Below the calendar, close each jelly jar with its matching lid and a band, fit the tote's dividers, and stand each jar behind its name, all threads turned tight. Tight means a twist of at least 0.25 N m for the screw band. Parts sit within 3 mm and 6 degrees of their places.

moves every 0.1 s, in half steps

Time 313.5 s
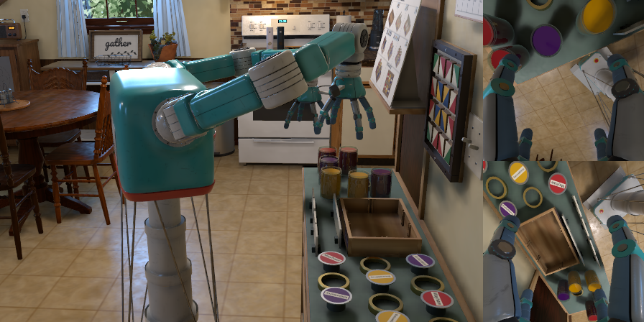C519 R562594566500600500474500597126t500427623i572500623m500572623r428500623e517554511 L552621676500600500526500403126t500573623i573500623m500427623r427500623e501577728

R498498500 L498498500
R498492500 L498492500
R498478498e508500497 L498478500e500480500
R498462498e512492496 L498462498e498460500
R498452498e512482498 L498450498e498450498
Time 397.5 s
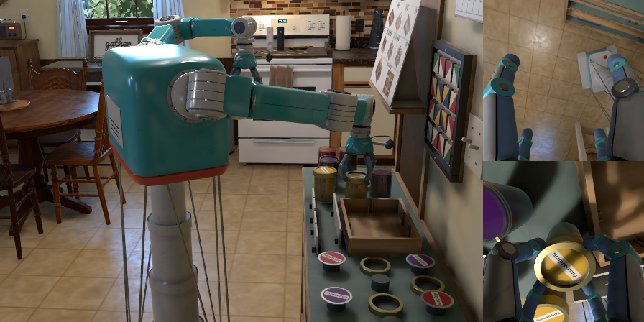C519 R585650629500600500405500469067t500462623i540500622m500542623r460500623e555583565 L503600720501600500581499441126t500573623i573500623m500427623r427500623e436551748

R500504494500598502500i485504497r516504497
R500504494498598502500i485504497r516504497
R500504494498596500500i485504497r516504497
R500504494498596500500i485504497r516504497
R498504494498596500500i485504497r516504497
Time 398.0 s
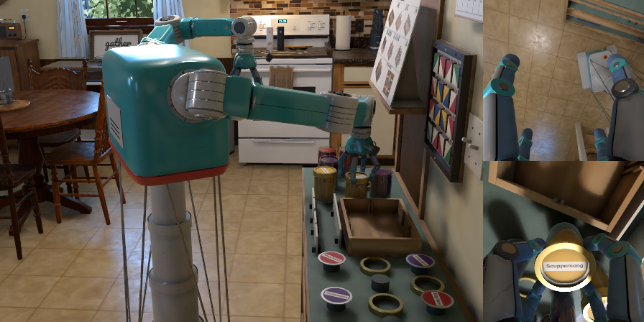C519 R585650629500600500416500555067t500462623i540500623m500542623r460500623e555584564 L503600720501600500581499441126t500573623i573500623m500427623r427500623e436551748

R498504494498596500500i485504497r516504497
R498504494500596502500i485504497r516504497
R498504496500596502500i485504497r516504497
R498506496498598500500i485504497r516504497
R498506496498576500500i485504497r516504497
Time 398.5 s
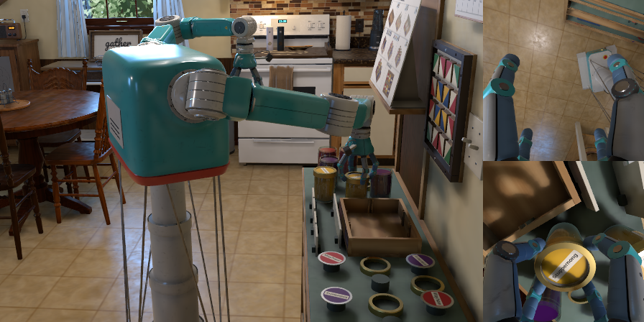C519 R585651629500600500489500599067t500462623i540500622m500542623r460500623e555585564 L503600720501600500581499441126t500573623i573500623m500427623r427500623e436551748

R498504496500536500500t500509498i484504497r516504497
Ri485504497r516504497
Ri485504497r516504497
Ri485504497r516504497
R500498500500500500500t500505499i492502499m500491499r508502499
Rt500500501i500500501m500499500r501500500
Rt500499500i501500500m500502500r499500500
R498498498t500497500i502500500m500503500r497500500
Rt500496499i503500499m500504500r496500500
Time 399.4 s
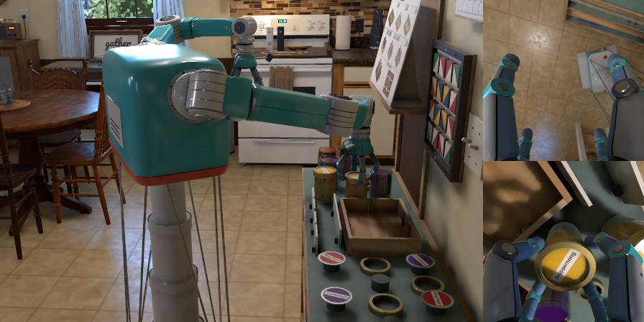C519 R585651629501600500497500600071t500460623i542500623m500545623r458500623e555585563 L503600720500600500581499441126t500573623i573500623m500427623r427500623e436551748

Rt500496500i504500500r496500500
Rt500496500i503500500
Rm500499500
R498498500500480500500t500498500
R498502498500444502500
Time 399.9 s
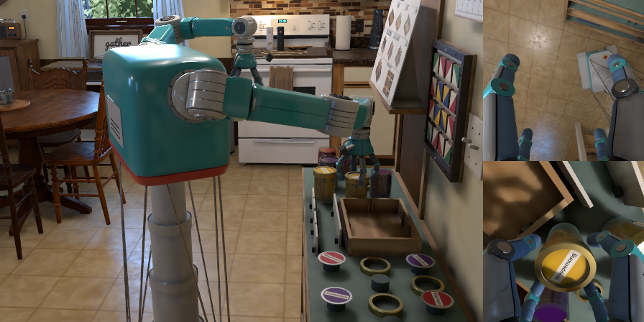C519 R585651629500600500491500600078t500455623i545500623m500547623r455500623e555585563 L503600720500600500581499441126t500573623i573500623m500427623r427500623e436551748

R498502498500414500500
R498498498500404500500
R498496500500400500500
R498496500502400500500
R498496500502400500500
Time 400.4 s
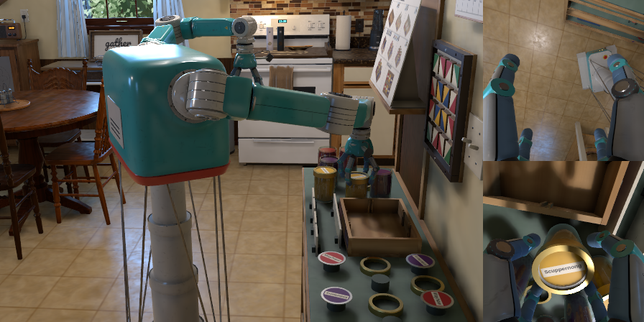C519 R585651629499600500418500557078t500455623i546500623m500546623r455500623e555584564 L503600720500600500581499441126t500573623i573500623m500427623r427500623e436551748

R500496500500400498500
R500496500500400498500
R498496500502400500500
R498496500502400500500
R498496500500398500500
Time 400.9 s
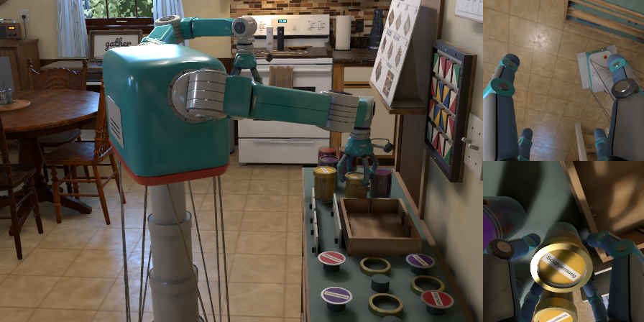C519 R585651629500600500406500467078t500455623i546500623m500546623r454500623e555583564 L503600720500600500581499441126t500573623i573500623m500427623r427500623e436551748

R498496500500400500500
R498496500502400500500
R498496500502400500500
R498496498502400498500
R498496500502400498500
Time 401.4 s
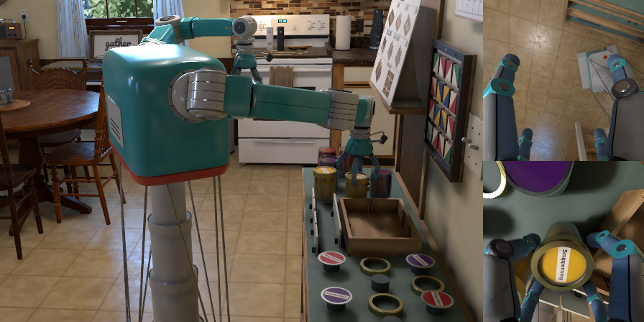C519 R585651629500600500472500404078t500455623i546500623m500546623r454500623e556582564 L503600720500600500581499441126t500573623i573500623m500427623r427500623e436551748

R500496500500398500500
R500496500500400500500
R498496500500400500500
R498496500502400500500
R498496500502400500500
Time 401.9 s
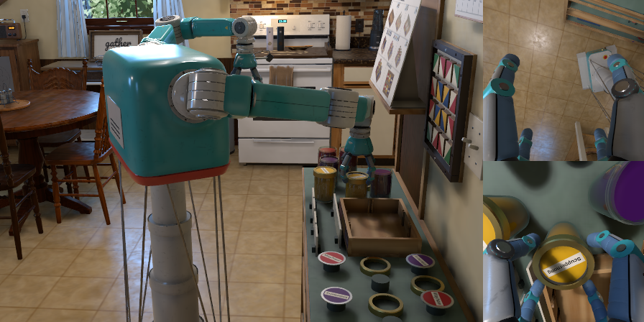C519 R585650629500600500562500421078t500455623i546500623m500546623r454500623e556581565 L503600720500600500581499441126t500573623i573500623m500427623r427500623e436551748

R498496498502400498500
R498496500500400498500
R500498500500406500500
R498498500500416500500
R498496498500440500500t500505500i495500500m500495500r505500500
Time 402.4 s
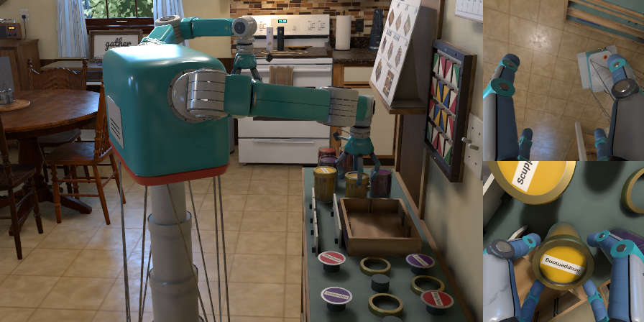C519 R585650629500600500600500498078t500455623i546500623m500546623r454500623e556580565 L503600720500600500581499441126t500573623i573500623m500427623r427500623e436551748

R500496498500472500500
Ri495500500m500495500r505500500
Rt500500501i500500501m500495500r505500500
Rt500499500m500495500r505500500
Rt500503500i495500500m500496500r504500500
Rt500512498i484500497m500486498r514500498
Rt500519496i474500493m500477494r523500494
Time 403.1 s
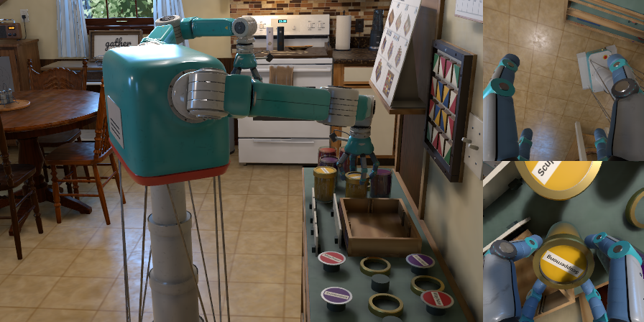C519 R585650629500600500599500511067t500459623i541500623m500540623r460500623e556580565 L503600720500600500581499441126t500573623i573500623m500427623r427500623e436551748

Rt500521495i472500492m500473492r527500492
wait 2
R498500500500520500500
R498506500500558500500
R498510500500584500500
R498514498500592500500
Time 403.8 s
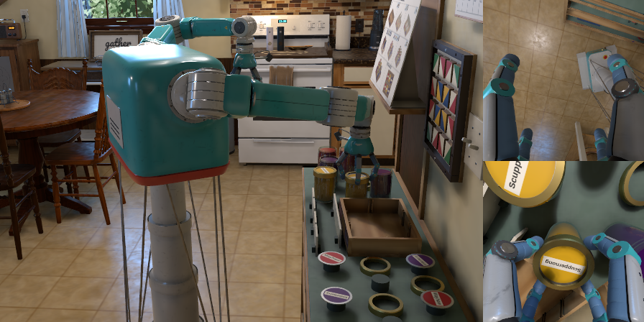C519 R585651629500600500597500474066t500460623i540500623m500539623r461500623e555581565 L503600720501600500581499441126t500573623i573500623m500427623r427500623e436551748

R498516498500592500500
R498518498500592502500
R498520498498594502500
R498520498498594502500
R498520498498594500500
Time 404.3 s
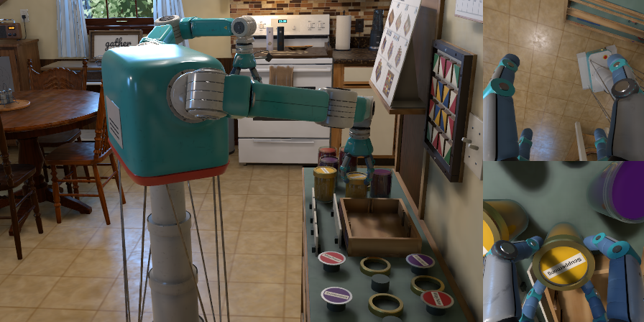C519 R585651629500600500543500410066t500460623i540500623m500539623r461500623e555581565 L503600720501600500581499441126t500573623i573500623m500427623r427500623e436551748

R498520498498594500500
R498520498498594502500
R500522498500594502500
R498520498498594502500
R498520498498594502500
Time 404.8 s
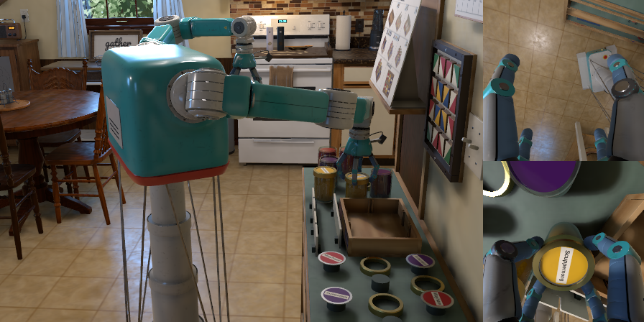C519 R585651630500600501458501409066t500460623i540500623m500539623r461500623e555582565 L502600720501600500581499441126t500573623i573500623m500427623r427500623e436551748

R500522498498592502500
R500520496498592502500
R498520496498594502500
R500522496498594502500
R500522496498594502500
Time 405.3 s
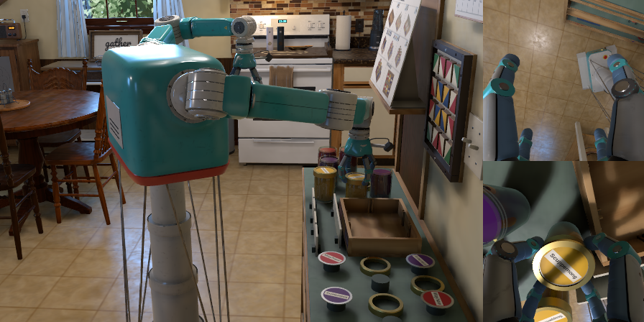C519 R585652630501600501404501473066t500460623i540500623m500539623r461500623e555582565 L503600720501600500581499441126t500573623i573500623m500427623r427500623e436551748

R498520496498594502500
R498520496498594502500
R498522496500594504500
R498522496500594504500
R498522496498594502500
